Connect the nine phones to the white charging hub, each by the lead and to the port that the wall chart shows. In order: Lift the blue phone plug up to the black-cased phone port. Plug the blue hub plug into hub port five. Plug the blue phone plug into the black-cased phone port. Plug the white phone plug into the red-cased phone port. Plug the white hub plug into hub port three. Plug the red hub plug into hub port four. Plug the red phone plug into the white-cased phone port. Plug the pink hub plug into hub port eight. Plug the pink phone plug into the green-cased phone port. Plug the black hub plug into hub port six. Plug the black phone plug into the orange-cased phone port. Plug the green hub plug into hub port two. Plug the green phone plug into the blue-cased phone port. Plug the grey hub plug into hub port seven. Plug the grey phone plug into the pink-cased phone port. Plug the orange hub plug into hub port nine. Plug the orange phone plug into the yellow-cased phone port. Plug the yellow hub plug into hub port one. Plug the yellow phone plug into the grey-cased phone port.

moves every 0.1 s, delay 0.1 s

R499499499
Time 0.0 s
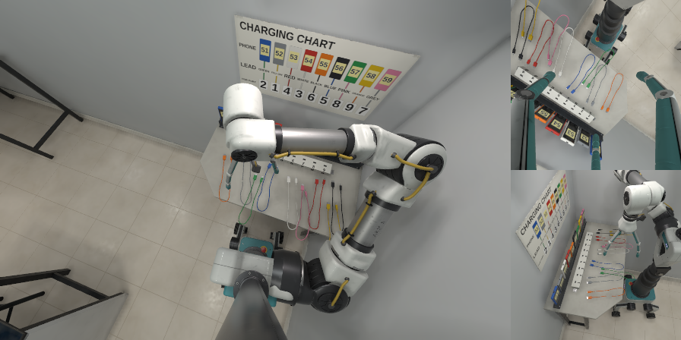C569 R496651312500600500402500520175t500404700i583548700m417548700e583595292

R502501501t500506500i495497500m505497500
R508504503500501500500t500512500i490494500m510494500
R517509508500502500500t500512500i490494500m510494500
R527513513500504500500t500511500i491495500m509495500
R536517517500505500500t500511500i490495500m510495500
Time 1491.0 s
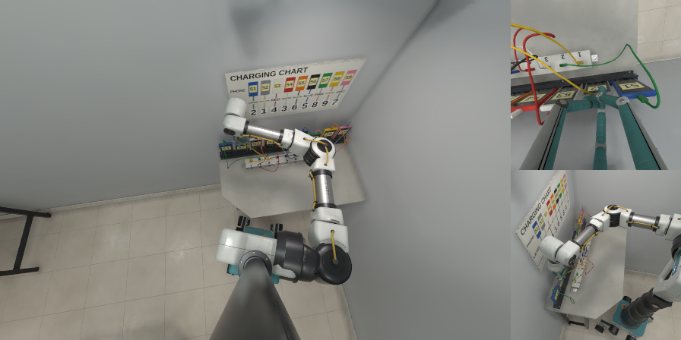C569 R482730380500600507412497548028t500514692i490482691m527498688e563668332

hold
hold
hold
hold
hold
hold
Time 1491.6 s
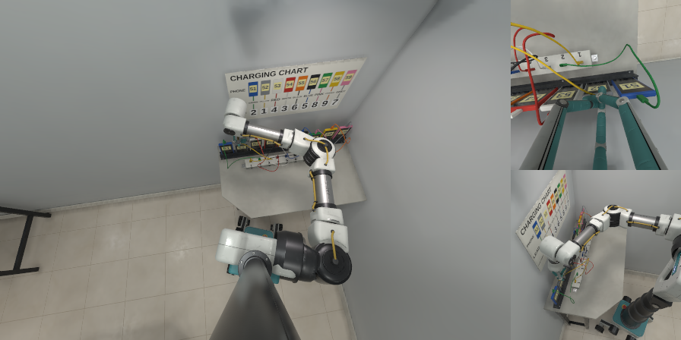C569 R482730380500600507412497548028t500514692i490482691m527498688e563668332

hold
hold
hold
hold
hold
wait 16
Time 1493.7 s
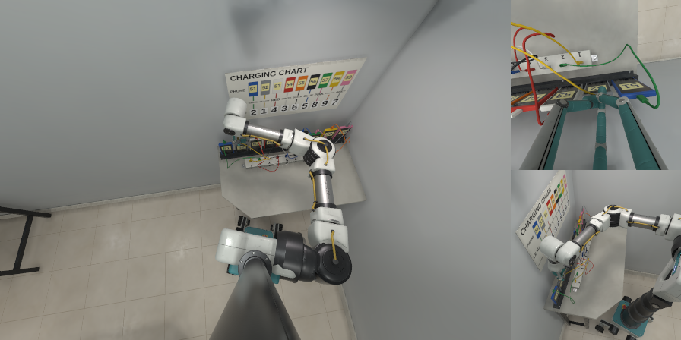C569 R482730380500600507412497548028t500514692i490482691m527498688e563668332

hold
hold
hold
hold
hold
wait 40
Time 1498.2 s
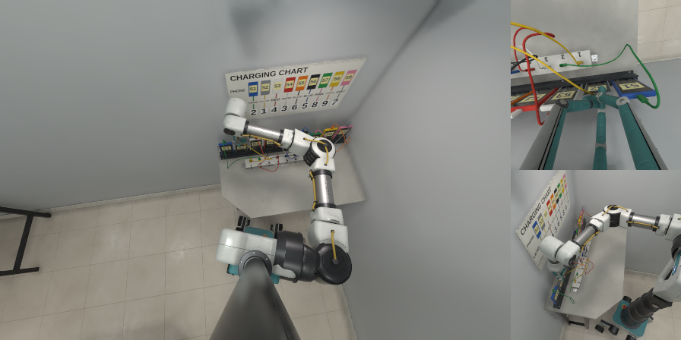C569 R482730380500600507412497548028t500514692i490482691m527498688e563668332

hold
R499497499
R499495499
R498492499
R498490499
R498489499
R499489499
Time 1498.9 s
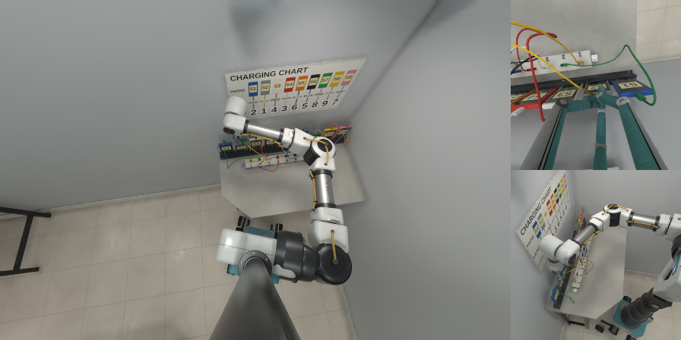C569 R482727380500600507412497548028t500514692i490482691m527498688e562667332

R499489499e500491501
R499489499
R499490499
R499492499t500484508i512519509m471503512
hold
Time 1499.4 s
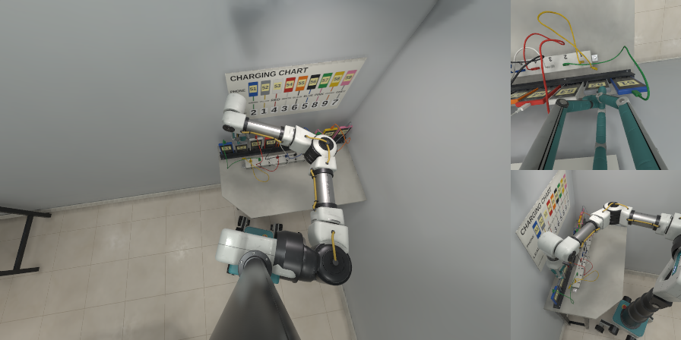C569 R482723380500600507412497548025t500513693i492483693m525499689e563663332

R499497499t500485506
Ri503515503
hold
hold
hold
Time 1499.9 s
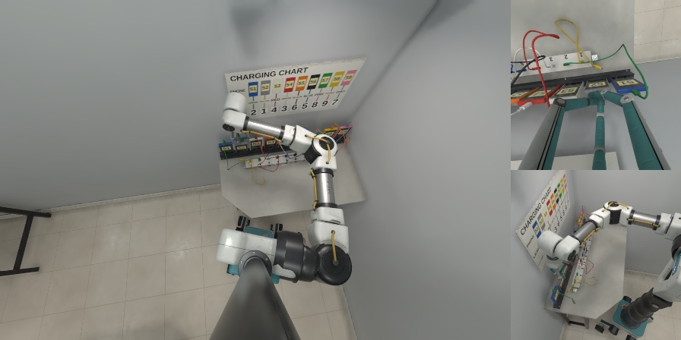C569 R482723380500600507413497548010t500505697i501488697m516502694e563663332

hold
hold
hold
hold
hold
